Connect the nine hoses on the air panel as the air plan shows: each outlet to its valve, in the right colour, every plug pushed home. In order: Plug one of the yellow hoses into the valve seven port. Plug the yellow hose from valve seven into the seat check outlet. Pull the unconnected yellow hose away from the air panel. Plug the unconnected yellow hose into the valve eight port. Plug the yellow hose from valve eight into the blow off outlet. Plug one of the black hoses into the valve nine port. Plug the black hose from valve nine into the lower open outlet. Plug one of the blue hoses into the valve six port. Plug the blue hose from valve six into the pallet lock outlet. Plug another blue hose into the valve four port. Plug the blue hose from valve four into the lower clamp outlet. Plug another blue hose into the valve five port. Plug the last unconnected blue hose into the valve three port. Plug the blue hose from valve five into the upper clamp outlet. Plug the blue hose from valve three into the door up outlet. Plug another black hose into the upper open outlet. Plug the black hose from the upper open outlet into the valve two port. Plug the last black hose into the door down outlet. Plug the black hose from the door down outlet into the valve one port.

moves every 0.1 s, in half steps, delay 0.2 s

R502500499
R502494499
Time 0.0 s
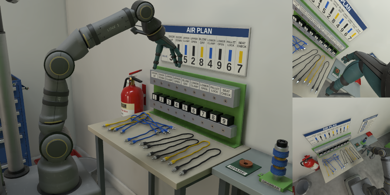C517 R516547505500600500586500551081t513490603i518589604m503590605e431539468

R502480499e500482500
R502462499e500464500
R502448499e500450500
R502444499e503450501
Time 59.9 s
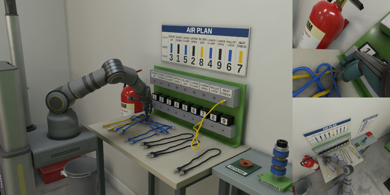C517 R499640639497598517538485591013t513527605i518552606m504552605e464560544

R501516508489486500500e514530507
R500518504492488501500e514532503
Re510522498
R500508500
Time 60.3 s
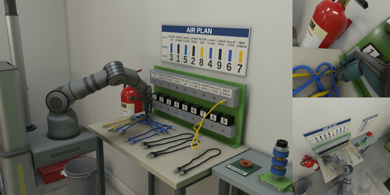C517 R499641640496599513532489594013t512526605i518552606m504552605e465563545

Rt501499500
R500504500500500500500t501499499
hold
hold
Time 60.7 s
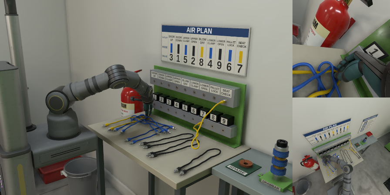C517 R499642640496599511529491595013t513527605i518552606m504552605e466566545

Rt500499500
hold
R500506500t500499501
R500508500
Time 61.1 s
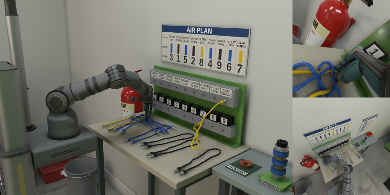C517 R499642640496599510529491595013t513526604i518552606m504552605e466566545

hold
hold
hold
hold
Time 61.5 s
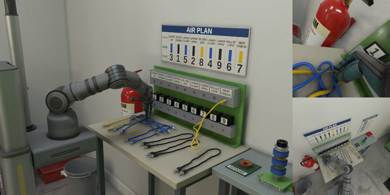C517 R499643640496599510529491595013t513526604i518552606m504552605e466566545

Rt500504500i500494500m500496500
hold
Rt500505500i500494499m500496500
Rt500504500i500493499m500496500
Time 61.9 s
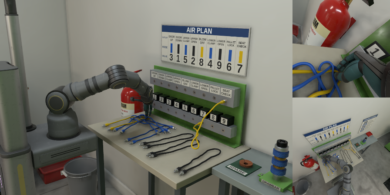C517 R499643640496599510529491595011t513527604i518551606m504552605e466566545

Rt500504500i500493499m500496500
Rt500505500i500494499m500495500
Rt500506500i500499499m500495500
Rt500504500m500494500
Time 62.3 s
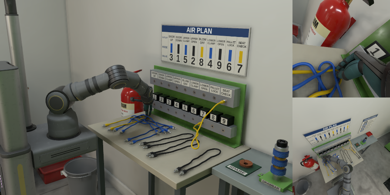C517 R499643641496599511529491595003t512531605i518546606m503547605e466566545

Rt501511496i499491497m500495498
Rt504529486i497479491m501489494
Rt507543472i496470483m501484490
Rt508547467i496469480m501482489
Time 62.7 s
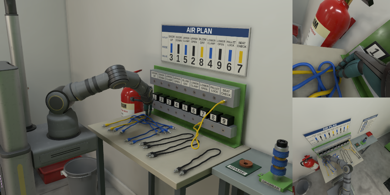C517 R499643641496599511529491595001t512531606i518545606m503545607e466566545

hold
Ri496470480
hold
Rt508547467
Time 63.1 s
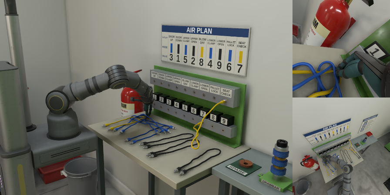C517 R499643641496599511529491595000t512532606i518542605m504544606e466566545

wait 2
R501502502497506499500t507543471i497472482m501484490
R502500504498514496500t504527486i498486492m500494495
R501496502498530494500t501504497i500503499m500504498
R502494499500544494500t500495499i500510500m500508499
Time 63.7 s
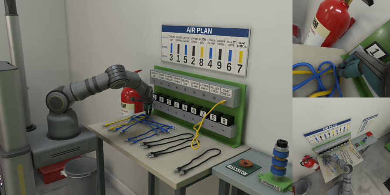C517 R499643641496599510530491595000t512532605i518542605m504544606e466566545

R503492497500552494500t500494499i499510500m500508500
R505488496499554492500t501493500i499510500
R507484495497554493500i499503500m500501500
R507482497498560494500t501496500
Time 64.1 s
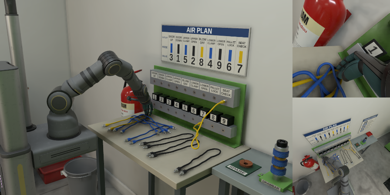C517 R499643641501600509551491586009t512529604i518550605m503551605e456551559

R508484494498566496500i500498500
R507486497500566496500
R506488498500560496500
R504492498498540496500t500501500
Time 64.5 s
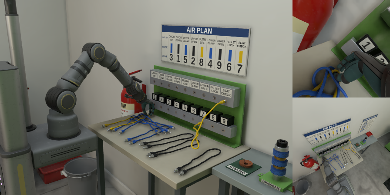C517 R500641640506600506578491562016t513524604i517553605m503553605e434544580

Rt500502500
R502500499
R502502499500500500500
hold
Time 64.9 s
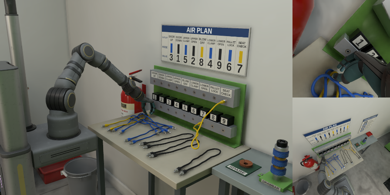C517 R501639639509599504592490539015t513525604i517552605m503552605e422547590

hold
hold
R502508499494494502500
R505516502490490502500
